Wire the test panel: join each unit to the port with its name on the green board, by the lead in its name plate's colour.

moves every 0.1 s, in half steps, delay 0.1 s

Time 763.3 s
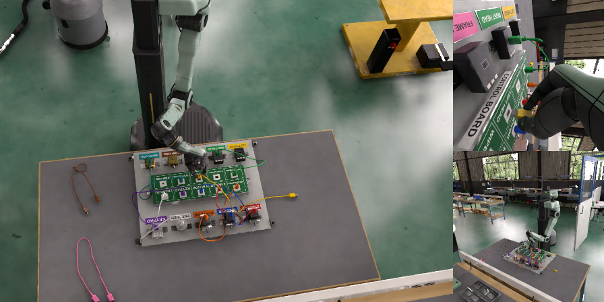C561 R507968479520567429598489518003t520541649i521574650m508553576r486552568e482973583

R497508500
R500506500
hold
hold
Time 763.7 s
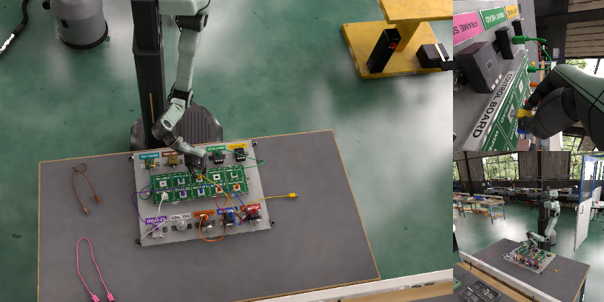C561 R507970479520567429598489517003t520541649i521574650m508553576r486552568e483973583

R500500500
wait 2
R499500501
R497500503
R496500504
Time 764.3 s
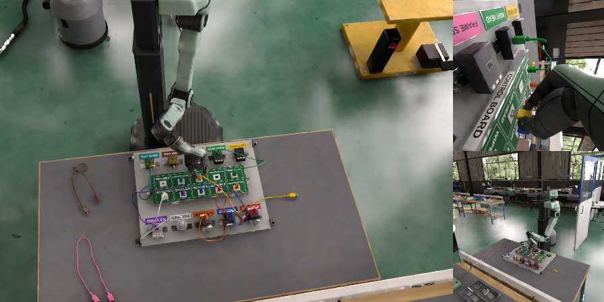C561 R507970479520567429598489517003t520541649i521574650m508553576r486552568e483973584

hold
R500502500
R503502494
R504500493
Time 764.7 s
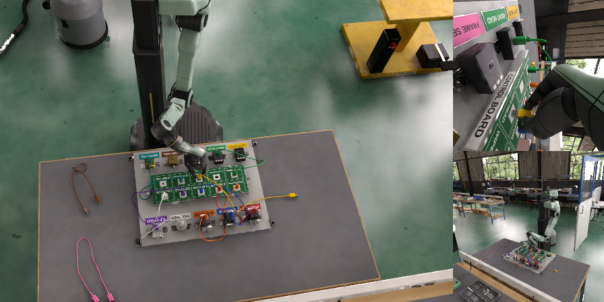C561 R507970479520567429598489517003t520541649i521574650m508553576r486552568e482973584

R504500493i501492498
R503500497
R500502500
R498502504
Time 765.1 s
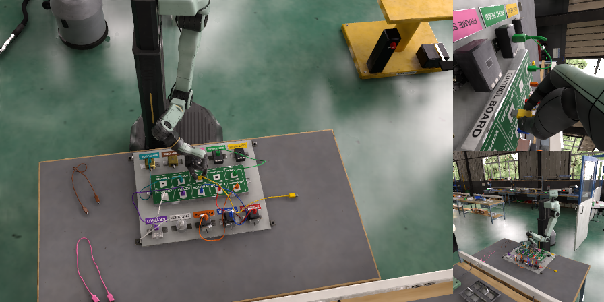C561 R508970478520567429598489517003t520541649i521574650m508553576r486552568e483973583

R497504506
R497504508
R497504508t502508498i502491498
Rt502510497i502489497r500500499
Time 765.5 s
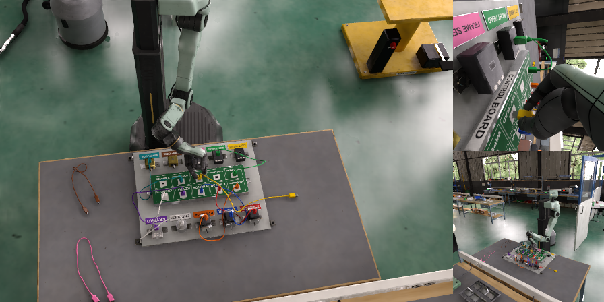C561 R507971479520567429598489517003t519541649i521574650m508553576r486552568e483973584

Rt503512497i502487496
R500500500t503513496i502486495m500501499
Rt503515496i502484495
Rt503517495i502483495
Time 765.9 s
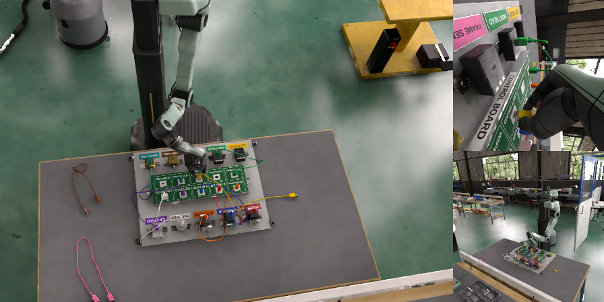C561 R507971480520567429598489517003t519541649i521573650m508554576r486552567e483974585

hold
Rt503512496i502487496
Rt503510497i502489496
Rt502507498i501492497
